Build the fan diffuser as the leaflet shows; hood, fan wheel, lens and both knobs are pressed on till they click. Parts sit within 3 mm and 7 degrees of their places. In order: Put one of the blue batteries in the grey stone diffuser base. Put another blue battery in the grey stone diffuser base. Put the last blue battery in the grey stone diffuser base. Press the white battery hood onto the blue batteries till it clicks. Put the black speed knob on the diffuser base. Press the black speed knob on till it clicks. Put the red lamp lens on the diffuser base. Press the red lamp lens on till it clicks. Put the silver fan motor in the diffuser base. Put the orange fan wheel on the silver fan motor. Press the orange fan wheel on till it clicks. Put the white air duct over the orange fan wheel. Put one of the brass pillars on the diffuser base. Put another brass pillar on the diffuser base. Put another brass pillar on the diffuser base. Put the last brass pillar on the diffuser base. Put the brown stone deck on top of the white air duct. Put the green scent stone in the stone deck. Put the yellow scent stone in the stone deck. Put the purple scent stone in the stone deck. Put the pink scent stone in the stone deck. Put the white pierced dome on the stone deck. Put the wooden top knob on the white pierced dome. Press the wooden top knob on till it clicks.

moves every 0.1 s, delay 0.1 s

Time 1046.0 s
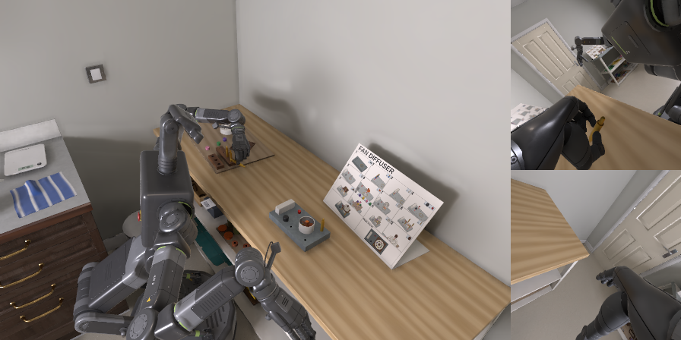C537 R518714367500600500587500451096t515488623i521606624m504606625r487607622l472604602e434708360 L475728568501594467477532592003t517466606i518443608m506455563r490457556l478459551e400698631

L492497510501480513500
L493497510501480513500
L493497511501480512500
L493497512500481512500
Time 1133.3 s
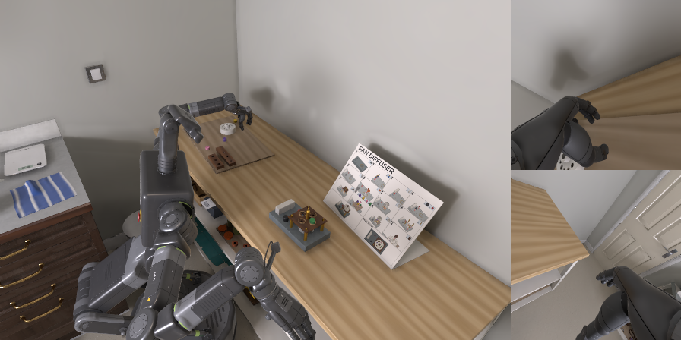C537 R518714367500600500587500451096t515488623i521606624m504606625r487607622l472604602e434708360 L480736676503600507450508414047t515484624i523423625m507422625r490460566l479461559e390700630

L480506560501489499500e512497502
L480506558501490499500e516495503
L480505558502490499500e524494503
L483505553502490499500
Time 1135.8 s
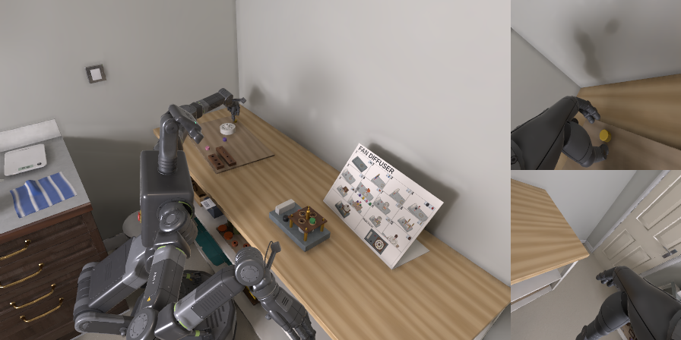C537 R518714367500600500587500451096t515488623i521606624m504606625r487607622l472604602e434708360 L464747723502600510477510403047t515484624i523423625m507422625r490460566l479461559e411699630

L499513499m500504500
L500511499t500497500i500505500m500504500
L500506499t500497500m500504500
L500502499t500497500i500504500m500504500
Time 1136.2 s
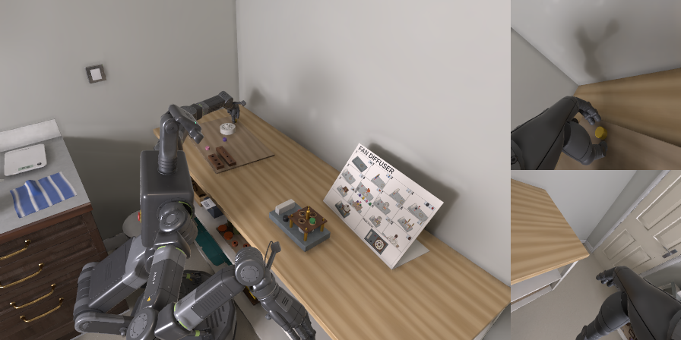C537 R518714367500600500587500451096t515488623i521606624m504606625r487607622l472604602e434708360 L463752722502600510477510403037t515479624i523428625m506427625r490460566l479461559e411701630

Lt500497500i500504500m500504500
Lt500497500i500504500m500504500
Lt500497500i500504500m500504500
Lt500497500i500505500m500504500
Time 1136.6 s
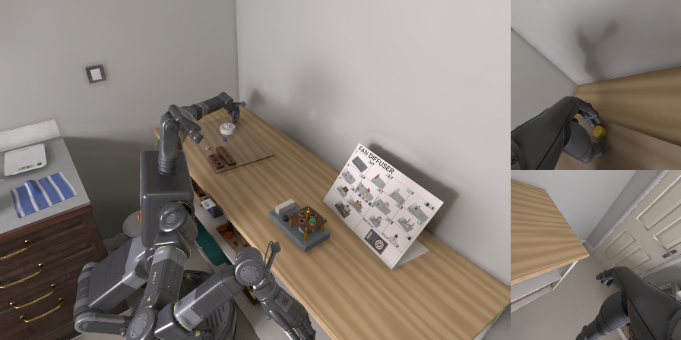C537 R518714367500600500587500451096t515488623i521606624m504606625r487607622l472604602e434708360 L464752722502600510477510403028t515476624i523433625m506432625r490460566l479461559e411701630

Lt500497500i500504500m500504500
Lt500496500i500505500m500504500
Li500505500m500504500
Lt500496500i500505500m500504500
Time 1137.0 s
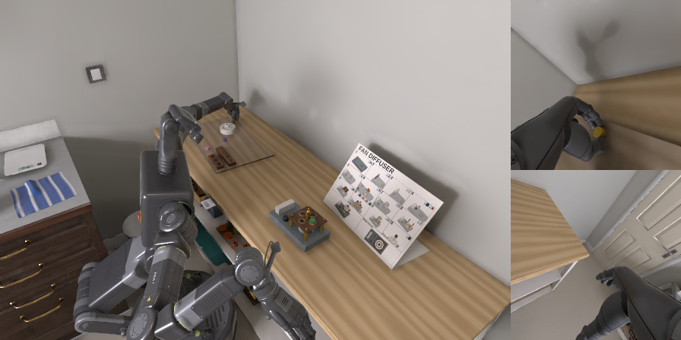C537 R518714367500600500587500451096t515488623i521606624m504606625r487607622l472604602e434708360 L463752722502600510477510403020t515472624i523438625m506437625r490460566l479461559e411701630

Lt500501500i501500500m500504500
L500498500t500497499i500501499m500500499
L500496500t501492498i499503499m500502499r500500498l500500499
L500492499t501490498i499504499r500500497l500500497
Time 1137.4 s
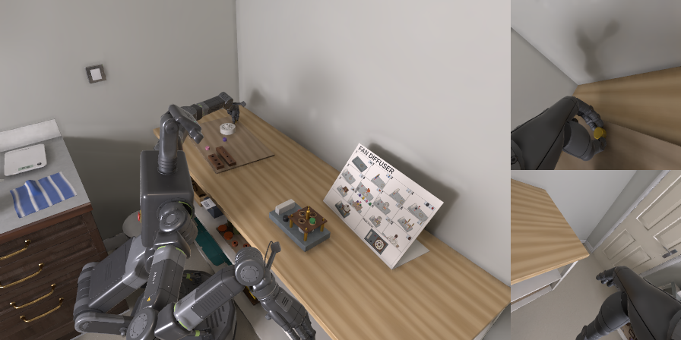C537 R518714367500600500587500451096t515488623i521606624m504606625r487607622l472604602e434708360 L463752722502600510477510403017t515472624i524441625m507439625r490460566l479461559e411701630

L501481497t501494499
L502467494500501500500t500494499m499503499r500500497
L506467481500507500500i499505498r500500497l501499498
L511478464500514500500t500492498i499506498m500505498l501499498
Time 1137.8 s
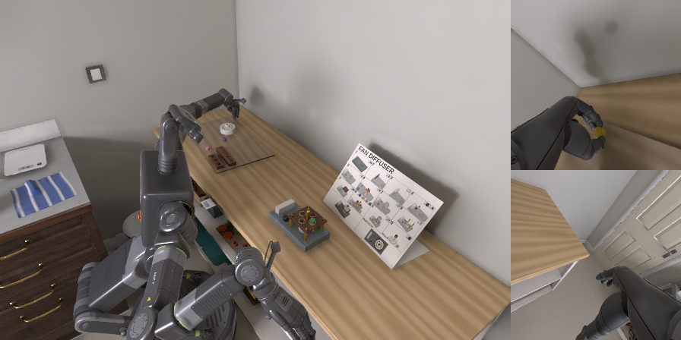C537 R518714367500600500587500451096t515488623i521606624m504606625r487607622l472604602e434708360 L464745721502600509476510403016t515470624i524441626m506439625r490460563l478460557e409699630

L514488452500519500500t501491497r500500497l501499498
L516492444500522500500t501489497m500505498l500500498
L518493439500523500500t501488497m500506498r500499497l500500498
L520492437499524500500t501489497l500500498
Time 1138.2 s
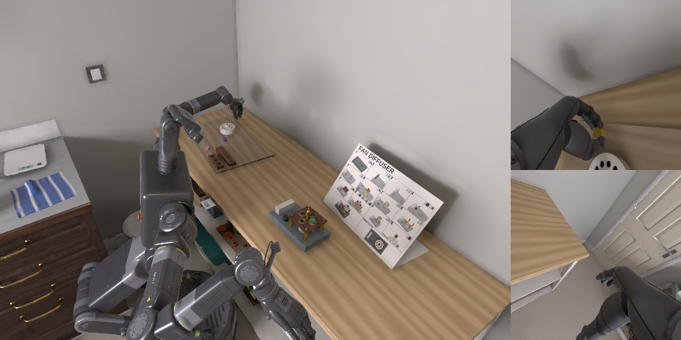C537 R518714367500600500587500451096t515488623i521606624m504606625r487607622l472604602e434708360 L470738703504599509453510412014t515470624i523443625m506439625r490460560l479459554e393699630

L521493436499525500500r500499498l500499498
L521493436499525500500m499507497r500499498
L520494437499524500500
L520493437499524500500
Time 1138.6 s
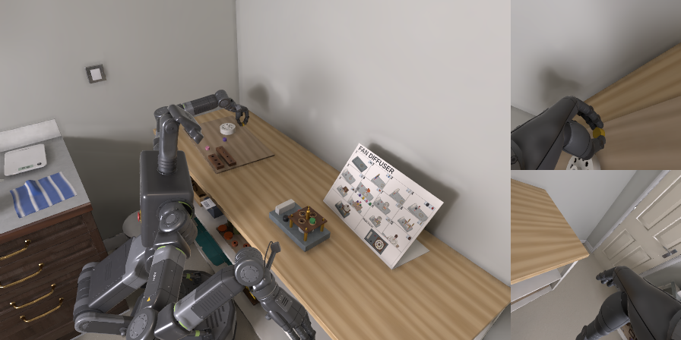C537 R518714367500600500587500451096t515488623i521606624m504606625r487607622l472604602e434708360 L478735677507599508426511434013t515469624i523444625m507438625r490459557l478459552e384701628

L520493438499524500500t500490497r500499499
L520493438499525500500
L520494438499524500500
L520494438499524500500
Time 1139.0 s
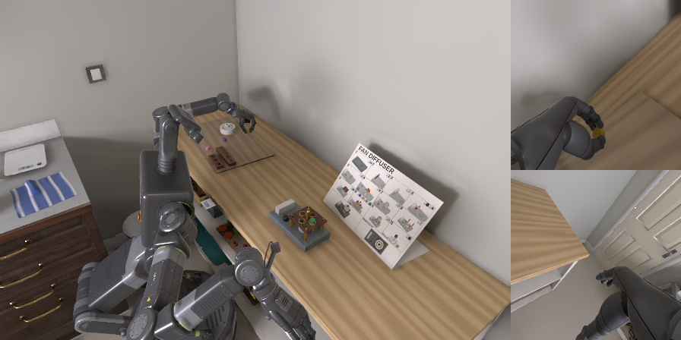C537 R518714367500600500587500451096t515488623i521606624m504606625r487607622l472604602e434708360 L487732651509599505408511463013t515469624i523444625m506438625r490458556l478459551e384701628

L521493438499524500500
Re500500501 L521493439499524500500e521492504
L520493439499524500500
L520492438499524500500
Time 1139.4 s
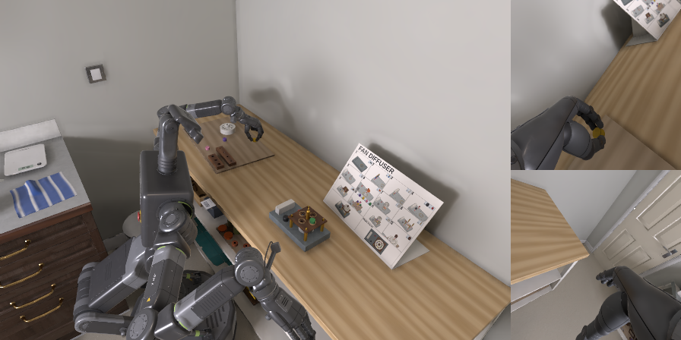C537 R518714367500600500587500451096t515488623i521606624m504606625r487607622l472604602e434708360 L495729625510599501401510497013t515469624i523444625m506438625r490458556l478459551e390699630

L520494438499524501500t499490498m500508497r499499500
L520493439500523500500e535486501
L519493440500523499500e537482498
L519491440500523498500i500502500m500507497
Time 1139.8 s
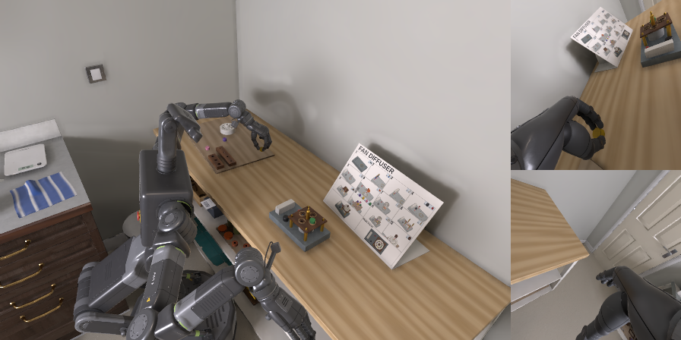C537 R518714367500600500587500451096t515488623i521606624m504606625r487607622l472604602e434708360 L504727598509600497405510531013t515469624i523444625m506439625r490457556l478459551e404695630

L519493439500524499500
L519492440500523499500
L519493439500524499500e551491485
Re498497500 L519493440500523498500e550490481
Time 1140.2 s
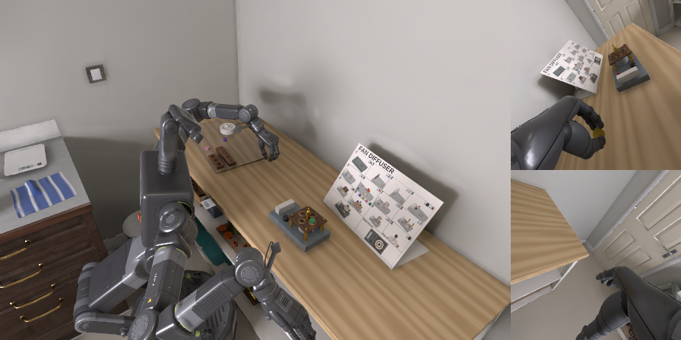C537 R519714367500600500587500451096t515488623i521606624m504606625r487607622l472604602e434709360 L513723572509599495422510561013t515469624i524444625m506438625r490457556l478459551e423690627

L519492439500523498500e552491476
L519492440500523498500
L519493439500524499500
L519493439500524499500e552499460
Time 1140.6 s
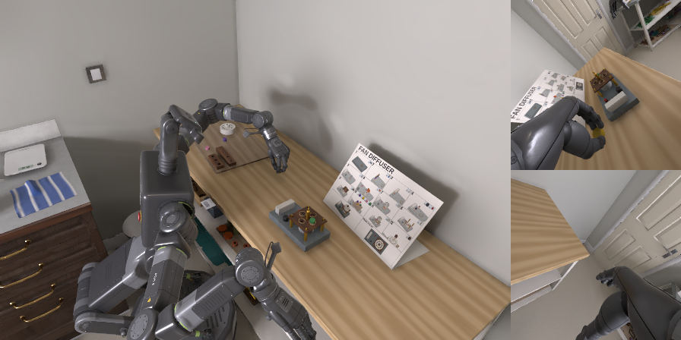C537 R519714367500600500587500451096t515488623i521606624m504606625r487607622l472604602e434708360 L521721546509599493447511584013t515469624i524444625m506438625r490457556l478459551e445687618

L519492439500524498500e550499454
L519491439500523498500e547500448
L518492440501523499500e545500440
L518492440501523498500e541501433
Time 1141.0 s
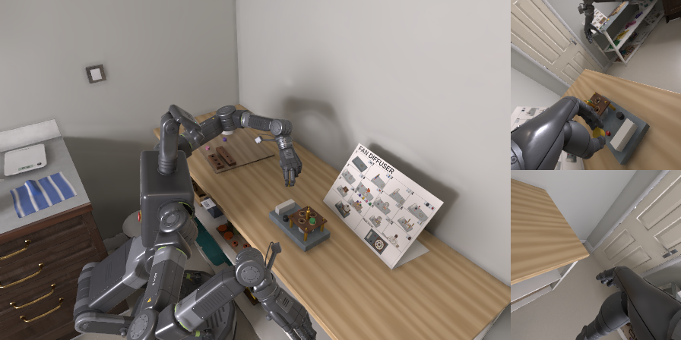C537 R519714367500600500587500451096t515488623i521606624m504606625r487607622l472604602e434708360 L530718520508599490480511597013t515469624i524444625m506438625r490457556l478459551e467687599

L518493440500523498500e535501426
L516497447500522499500e526499424
L514503455500520498500
L508516471500512497500
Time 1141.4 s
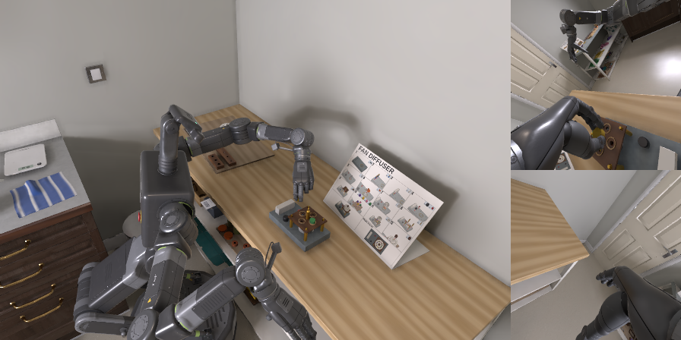C537 R519714367500600500587500451096t515488623i521606624m504606625r487607622l472604602e434708360 L538716495505599489513510599013t515469624i524444625m506438625r489457556l478459551e482687569

L503528485499504496500
L501531497499500496500
L499527501499499496500
L499516501
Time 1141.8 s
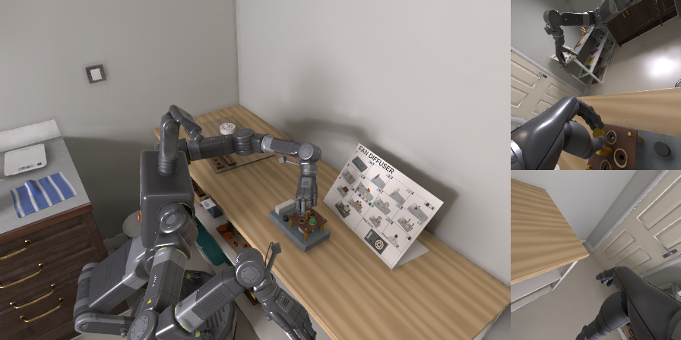C537 R519714367500600500587500451096t515488623i521606624m504606625r487607622l472604602e434708360 L541726486508599488525510596013t515469624i524444625m506438625r489457556l478459551e484693559

hold
hold
hold
hold
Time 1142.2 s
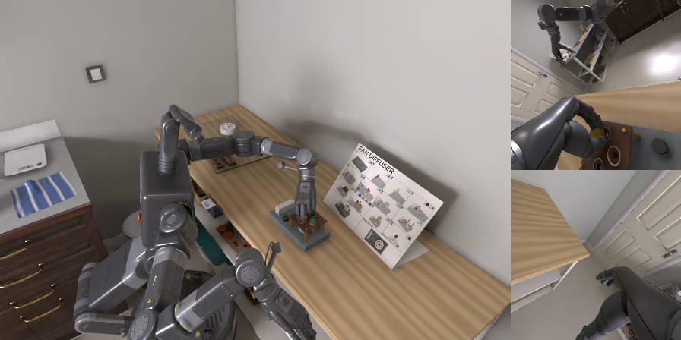C537 R519714367500600500587500451096t515488623i521606624m504606625r487607622l472604602e434708360 L541730486510599488524510597013t515469624i524444625m506438625r489457556l478459551e484695561

hold
L498498502
hold
L498499502
hold
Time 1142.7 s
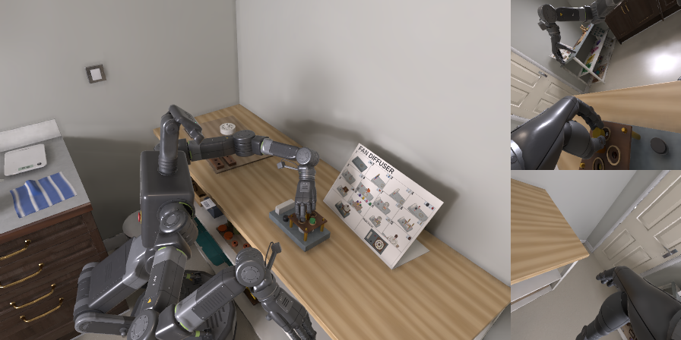C537 R519714367500600500587500451096t515488623i521606624m504606625r487607622l472604602e434708360 L540730487510599488524510597013t515469624i524444625m506438625r489457556l478459551e484695562

hold
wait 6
L498498500
hold
hold
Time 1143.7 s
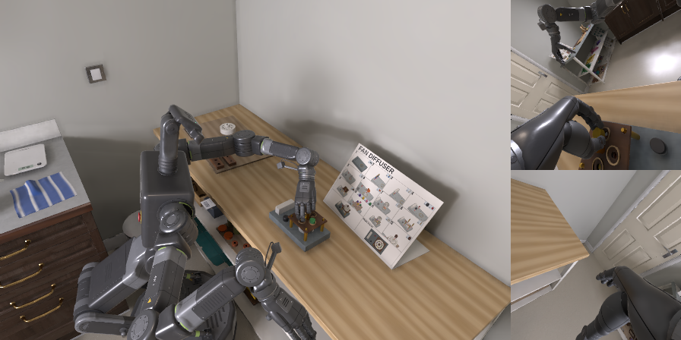C537 R519714367500600500587500451096t515488623i521606624m504606625r487607622l472604602e434708360 L540730487510599488524510597013t515469624i524444625m506438625r489457556l478459551e484696562

hold
L497502499501500498500
L495504498502500497500e499496503
L495504499502500498500
L497503501
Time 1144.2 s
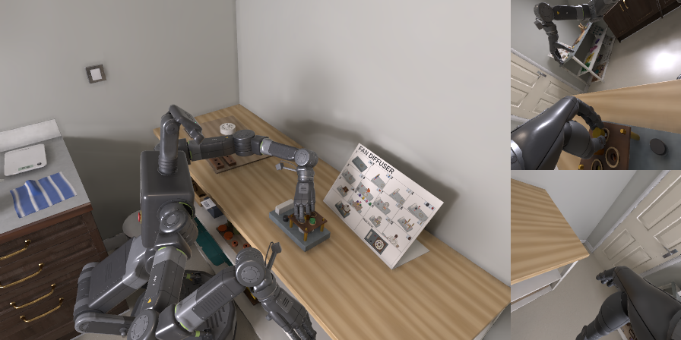C537 R519714367500600500587500451096t515488623i521606624m504606625r487607622l472604602e434708360 L540731486512599489524508597013t515469624i524444625m506438625r489457556l478459551e484695563

L497502502
L496501501500500501500
L499501501501500505500
L501500500502500509500
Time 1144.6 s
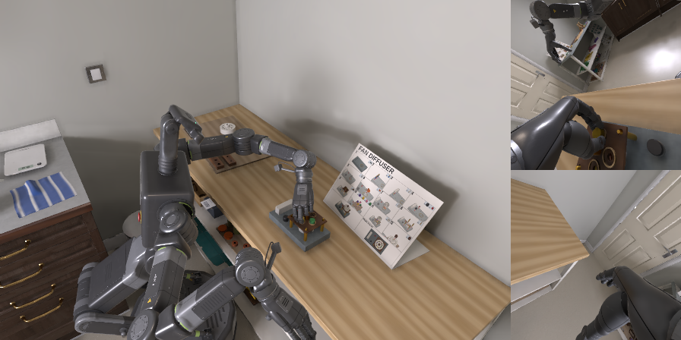C537 R519714367500600500587500451096t515488623i521606624m504606625r487607622l472604602e434708360 L539732486512599490524507597013t515470624i524444625m506439625r489457556l478459551e484695564

L502500499502500509500
L501500499502500506500
hold
L499500501
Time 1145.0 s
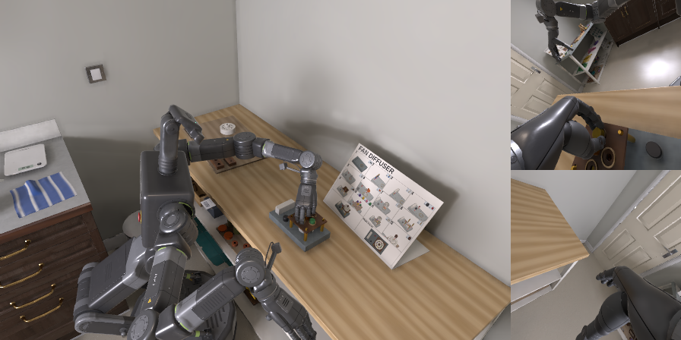C537 R519714367500600500587500451096t515488623i521606624m504606625r487607622l472604602e434708360 L539733486501600493523507597013t515469624i524444625m506439625r489457556l478459551e485695556

L499500501500500500500
hold
hold
Lt500492498i500501500m500506498
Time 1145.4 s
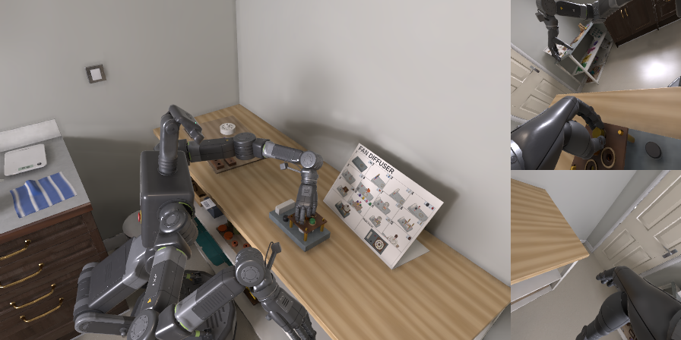C537 R519714367500600500587500451096t515488623i521606624m504606625r487607622l472604602e434708360 L539733486500600493523507597013t515469624i524444625m506439625r489457556l478459551e485695555

L499499501t500497499i500501500m500502499
Lt500501500i500499500m500499500
Li500499500m500499500
Lt500502500i500498500m500498500
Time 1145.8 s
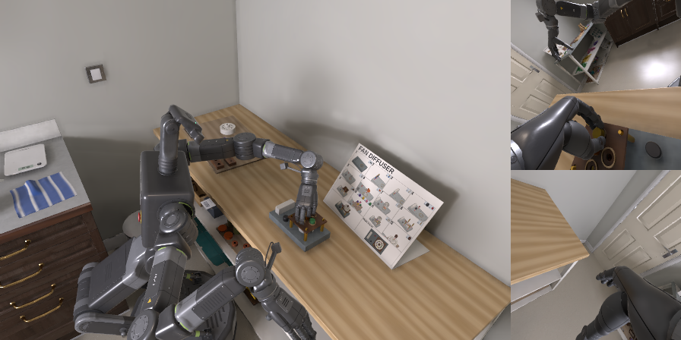C537 R519714367500600500587500451096t515488623i521606624m504606625r487607622l472604602e434708360 L539733486500600493523507597015t515471624i524444625m506437625r489457556l478459551e485695555

Lt500503500i500497500m500498500
L499497501t500506500i500492500m500494500r500501501l500501501
L499495501t500510500i500485500m500490500r500500503l500501504
L498490500504500500500t500511500i500483500m500488500r500500504l500501503
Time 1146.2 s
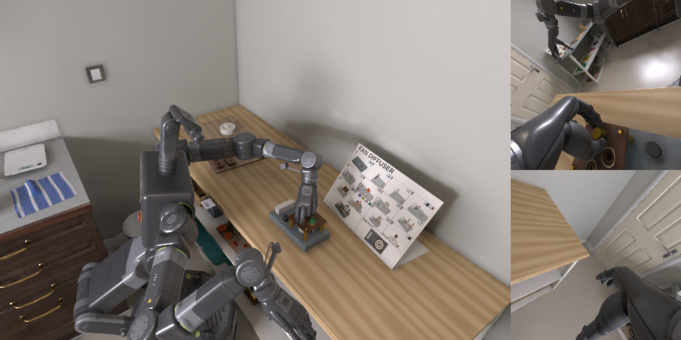C537 R519714367500600500587500451096t515488623i521606624m504606625r487607622l472604602e434708360 L539732486500600493523507597024t514475625i524438625m506433625r490458557l478459552e485695555

L498484499507500500500t501507500r500501503l501502504
L498471499506500500500r501503504l501502503
L497462504r500502504l501501503
L490467520500496500500r500502503e496480523
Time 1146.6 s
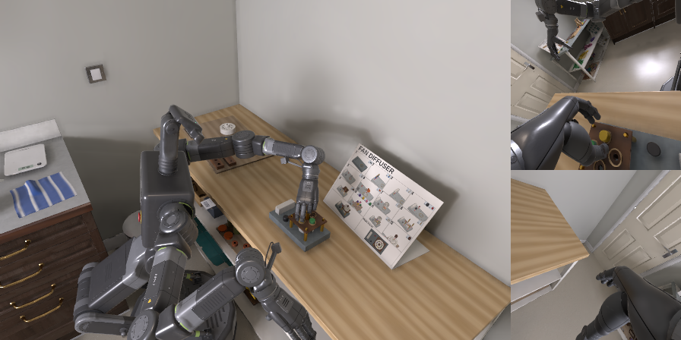C537 R519714367500600500587500451096t515488623i521606624m504606625r487607622l472604602e434708360 L539724486500600500523500597045t515483625i524423625m506423626r490460562l478461557e485690550

L482481537500493500500r500500502l501500502
L476494552499490500500r500500502
L473503556499489500500e480503575
L471507557500489500500r500500502e473503570
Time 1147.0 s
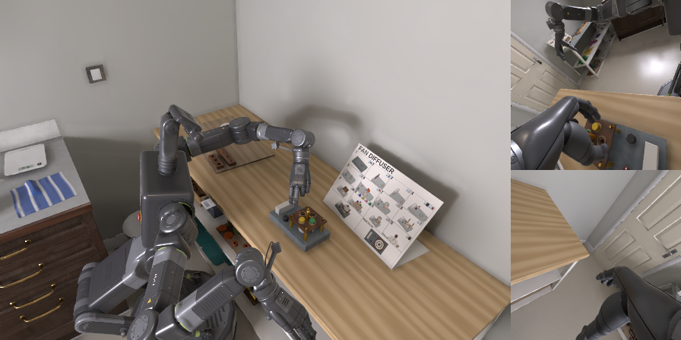C537 R519714367500600500587500451096t515488623i521606624m504606625r487607622l472604602e434708360 L532717502501600500512500599046t515484625i524423625m506423626r490460565l479461559e481685570

L471508557500489501500e468504564
L471507558500489501500e463506559
L471508558500489501500e460507553
L472507558500489500500e455507549
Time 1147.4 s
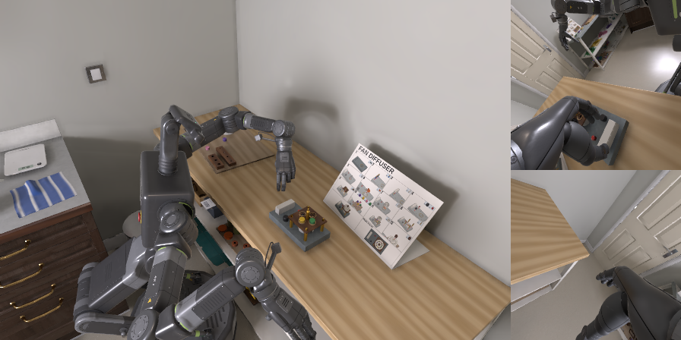C537 R519714367500600500587500451096t515488623i521606624m504606625r487607622l472604602e434708360 L520721527500600500496500600046t515484625i524423625m506423626r490460566l479461559e467686598

L472509558500489500500e454508543
L472508558500489501500e450508539
L472508557500489501500e450510533
L472507558500488500500e446508529
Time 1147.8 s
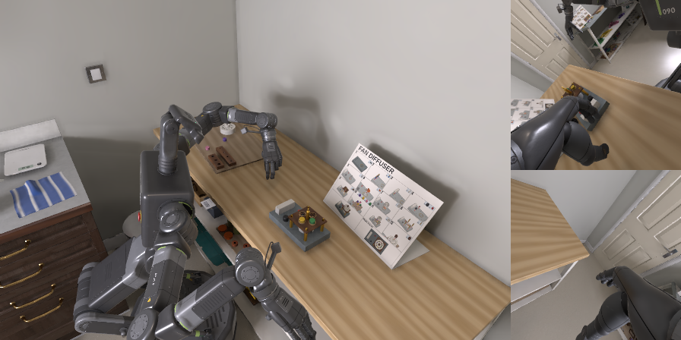C537 R519714367500600500587500451096t515488623i521606624m504606625r487607622l472604602e434708360 L508725551500600500479500598046t515484625i524423625m506423626r490460566l479461559e447690617

L472507558500488500500
L472507558500489500500
L472509558501489501500
L472509558501489501500
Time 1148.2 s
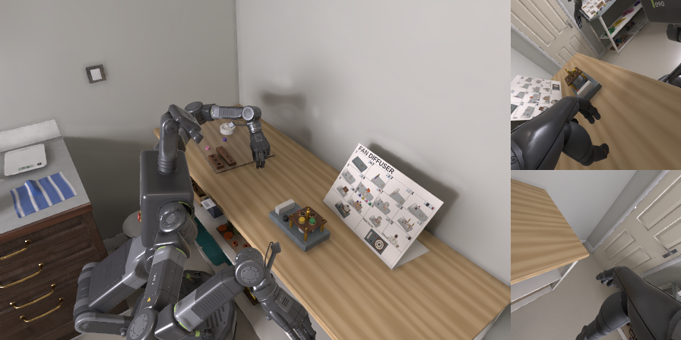C537 R519714367500600500587500451096t515488623i521606624m504606625r487607622l472604602e434708360 L496728575501600500463501593046t515484625i524423625m506423626r490460566l479461559e423694628

L473508558500489500500
L473508558500489500500
L473508559500488500500
L472508558500489501500
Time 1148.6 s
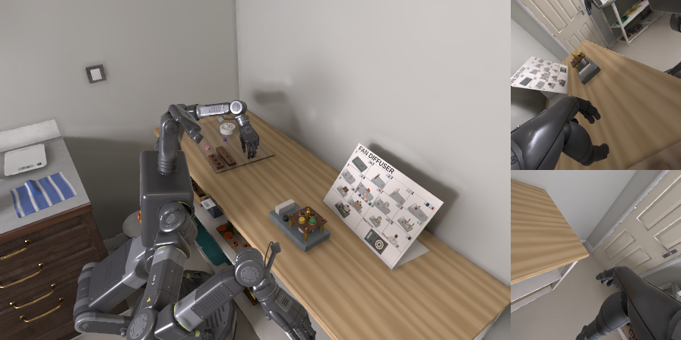C537 R518714367500600500587500451096t515488623i521606624m504606625r487607622l472604602e434708360 L484732600501600500448501585046t515484625i524423625m506423626r490460566l479461559e402698631

L473508557500489501500
L473508557501489500500
L474508557501489500500
L473508557500489501500
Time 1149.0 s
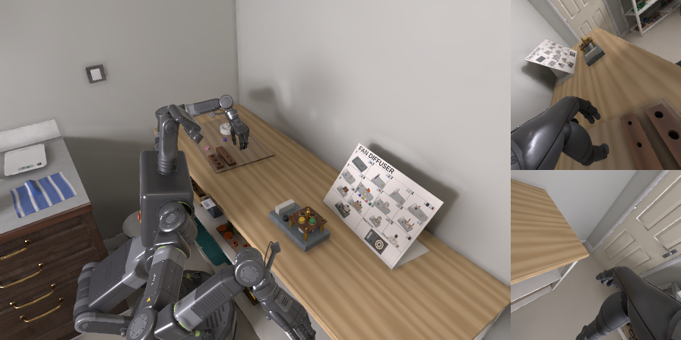C537 R518714367500600500587500451096t515488623i521606624m504606625r487607622l472604602e434708360 L472735624501600500435501576046t515484625i524423625m506423626r490460566l479461559e387700629

L473508558500488501500
L474508557501488500500
L474508557501489500500
L474508556501489500500
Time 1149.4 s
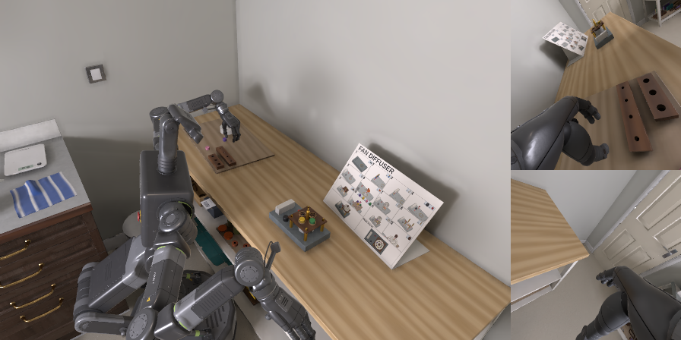C537 R518714367500600500587500451096t515488623i521606624m504606625r487607622l472604602e434708360 L461739648500600500422501563046t515484625i524423625m506423626r490460566l479461559e380700627

L476509553501490500500
L484514537501493501500
L492518519500496501500
L498513506
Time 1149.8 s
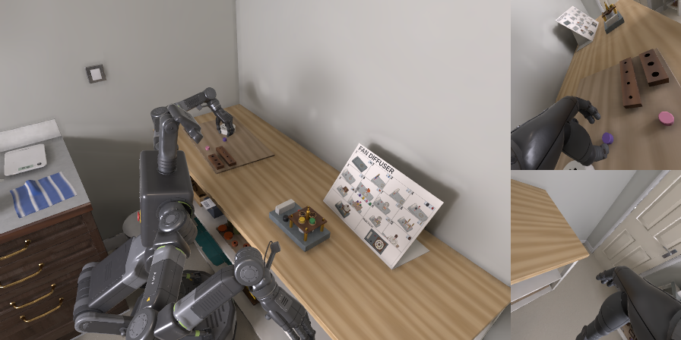C537 R518713367500600500587500451096t515488623i521606624m504606625r487607622l472604602e434708360 L451744667500600500415500553046t515484625i524423625m506423626r490460566l479461559e381700627

L500505501
hold
hold
hold
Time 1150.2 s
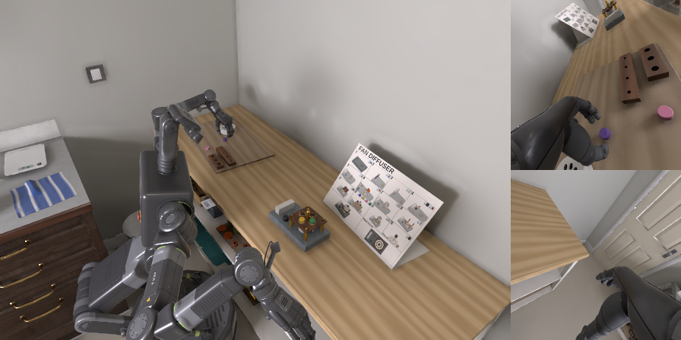C537 R518714367500600500587500451096t515488623i521606624m504606625r487607622l472604602e434708360 L451747668500600500415500552046t515484625i524423625m506423626r490460566l479461559e381701628

hold
L501499500
L503499499
hold
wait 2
